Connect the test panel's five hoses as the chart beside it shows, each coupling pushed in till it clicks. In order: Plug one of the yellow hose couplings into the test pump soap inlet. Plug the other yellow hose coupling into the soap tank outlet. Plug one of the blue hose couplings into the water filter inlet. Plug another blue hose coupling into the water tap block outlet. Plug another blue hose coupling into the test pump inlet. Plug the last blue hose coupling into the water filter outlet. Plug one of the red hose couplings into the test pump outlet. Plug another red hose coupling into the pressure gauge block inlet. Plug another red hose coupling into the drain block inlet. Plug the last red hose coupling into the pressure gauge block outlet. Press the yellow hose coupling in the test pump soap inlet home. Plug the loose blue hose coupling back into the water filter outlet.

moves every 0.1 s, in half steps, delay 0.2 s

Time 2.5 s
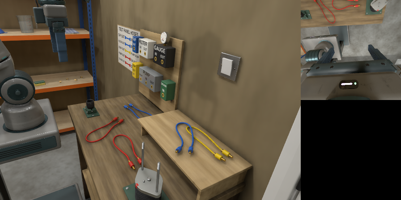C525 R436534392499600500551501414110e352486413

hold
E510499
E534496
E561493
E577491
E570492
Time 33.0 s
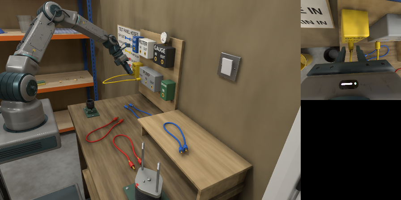C525 R471600563553584503546474415033e382514505

R536470400504514506500
R545478393504516506500
R548482390505516504500
R550482391505516504500
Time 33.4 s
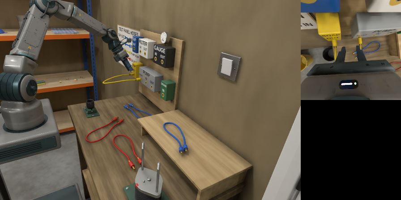C525 R474591545551586501539478411033e381504496

R548482390505516504500
R547482392503516503500
R547482392503516503500
R548484390502516505500
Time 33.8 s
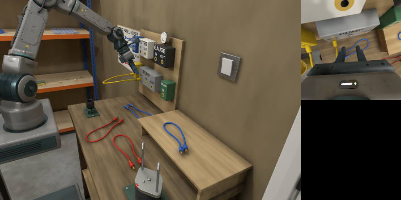C525 R485587521549587498529482406033e387497484

R550484391504518506500
R548488390505522504500
R548494390505528504500
R548502390507534505500e534506491
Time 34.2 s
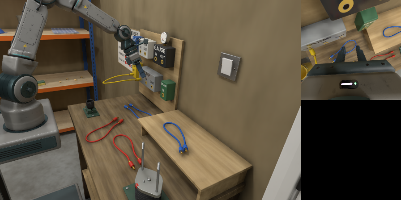C525 R495584497545589495516486402033e393493474

R546510389508542508500
R546518389506550507500
R546524389507556505500
R545530389507558505500
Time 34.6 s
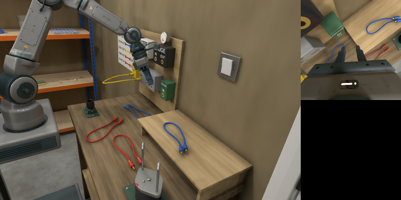C525 R505585473538592488489491401033e401494471

R544530390506560502500
R546530391502562501500
R544530390500562500500
R544530390499562497500
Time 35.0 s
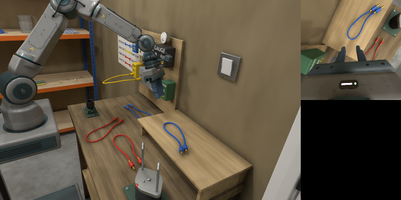C525 R514591448528593476447495416033e415501473

R544528390498560495500
R544528390494560493500
R543528392493558491500
R542526400493554491500
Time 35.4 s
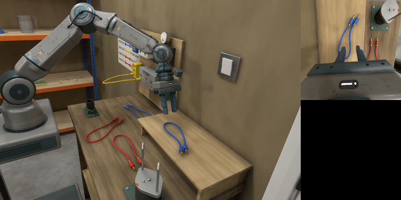C525 R524597424515592465414495449033e433514472

R531520420493544491500
R522516442494530493500
R512508470495516496500
R504502491
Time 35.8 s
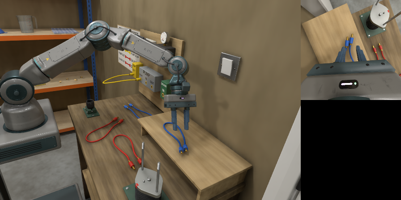C525 R532603405506590456401499484033e448530466

hold
hold
R502516496488508497500
R500536494474518494503e511560546
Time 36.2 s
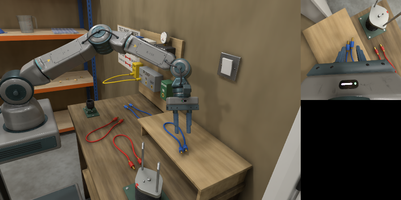C525 R532603402505589455401500489033e451533465

R502548494466522492500e514586556
R501548492464524492500
R499542487474516494500
R499534487486508496500
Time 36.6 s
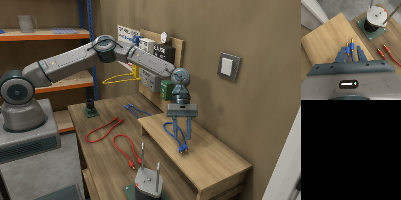C525 R533611401502579438400504502036e453544472

R499526487494504498500
R501524492
R502512494
R499504497
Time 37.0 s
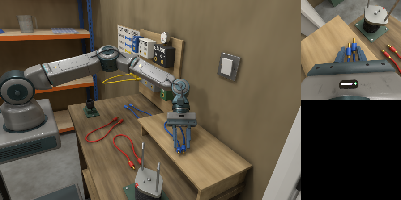C525 R533618398499572431401507508036e455555476

hold
hold
R500500496
R499498493500500500464
hold
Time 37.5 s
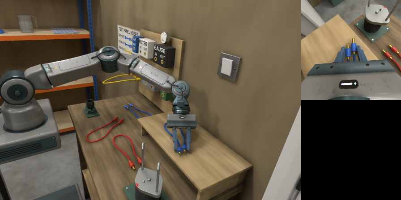C525 R533619398500572431401507508036e455556475

hold
R501500498
hold
hold
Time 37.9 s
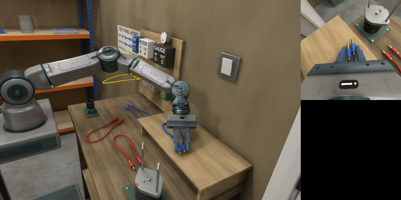C525 R533618397500572431401507508031e455556475

hold
hold
hold
hold
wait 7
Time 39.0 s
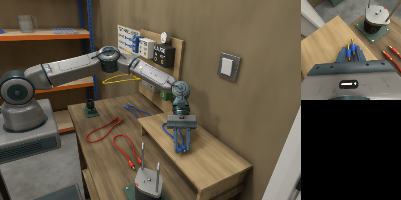C525 R533618397500572431401507508031e455556475

hold
hold
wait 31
R500496500
R499472502
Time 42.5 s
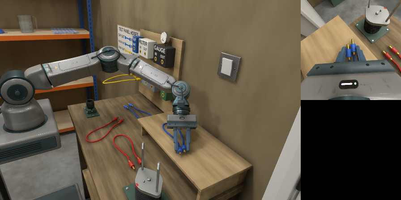C525 R533618397500572431401507508031e455556475

R497448507502498501500
R483440530506488507500
R470448555512478514500
R461458577515472517500
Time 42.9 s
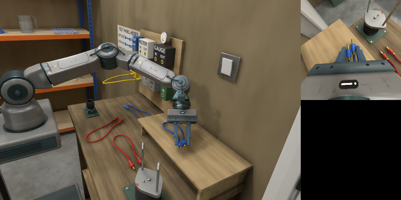C525 R532611398500573431400506506031e454552475

R457466586516468520500
R455470587516466520500
R454472589516464518500
R457470588515464515500
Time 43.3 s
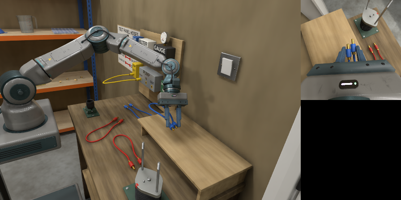C525 R524603415505580440402494483031e443536482

R457470588515464515500e434436512
R454470589514462512500
R454470589514462512500
R454470589512462512500
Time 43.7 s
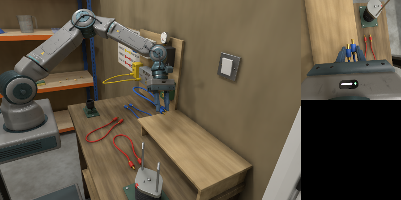C525 R514596434511587452412487455031e429520486

R457470588513460510500
R456470590512460507500
R455468587510460506500
R456468590511460505500
